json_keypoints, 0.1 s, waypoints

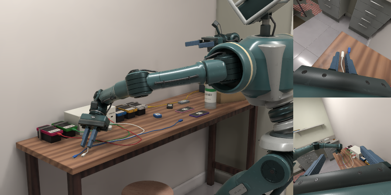R 410 -73 372, 38 92 -7, 92 -38 -5, 110. L 468 528 40, -27 66 -70, 93 38 0, 18. Base. Camera -687 1433 599, 66 -71 -25, -73 -68 0
{"right": {"points": [364.4, -183.4, 380.0, 350.1, -47.8, 375.1, 469.9, -97.7, 368.2]}, "left": {"points": [500.1, 449.3, 124.6, 485.4, 535.4, 40.2, 450.3, 521.1, 40.2]}, "base": [0.0, 0.0, 0.000]}

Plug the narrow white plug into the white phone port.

{"right": {"points": [364.6, -183.2, 379.9, 350.2, -47.6, 375.0, 470.1, -97.5, 368.1]}, "left": {"points": [503.4, 463.4, 109.4, 483.2, 548.1, 24.9, 450.5, 532.7, 24.9]}}
